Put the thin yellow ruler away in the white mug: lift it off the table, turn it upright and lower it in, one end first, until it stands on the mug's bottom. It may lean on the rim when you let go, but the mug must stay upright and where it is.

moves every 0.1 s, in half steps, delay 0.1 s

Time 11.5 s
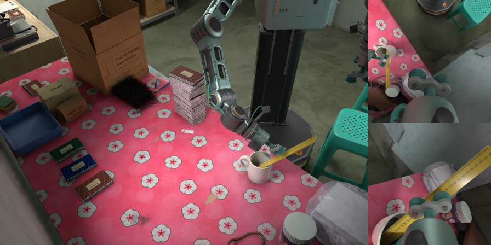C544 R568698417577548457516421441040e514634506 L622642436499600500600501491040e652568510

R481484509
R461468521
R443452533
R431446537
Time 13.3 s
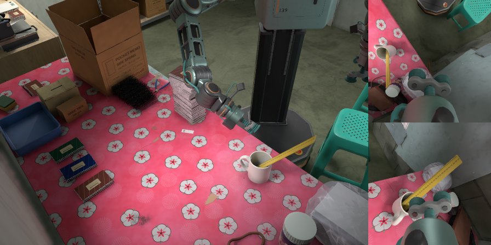C544 R548682428577548457516421441040e496617517 L622642436499600500600501491040e652568510

done
